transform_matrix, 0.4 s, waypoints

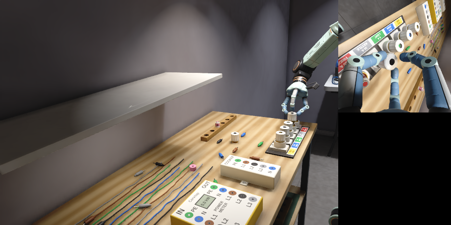R 344 33 116, -1 76 -64, 85 35 40, 33, tips 0 -26 147, 17 10 145, -24 14 147. Base. Camera 100 1254 514, 59 -75 -30, -80 -60 -9
matrix: -0.527 0.850 -0.011 0.344 0.543 0.347 0.765 0.033 0.654 0.397 -0.644 0.116; gripper: 0.033; thumb: 0.000 -0.026 0.147; index: 0.017 0.010 0.145; middle: -0.024 0.014 0.147
base: 0.000 0.000 0.000

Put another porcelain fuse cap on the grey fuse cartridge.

matrix: -0.527 0.850 -0.011 0.345 0.544 0.347 0.764 0.033 0.653 0.397 -0.645 0.105; gripper: 0.015; thumb: 0.000 -0.019 0.145; index: 0.013 0.008 0.143; middle: -0.015 0.006 0.143
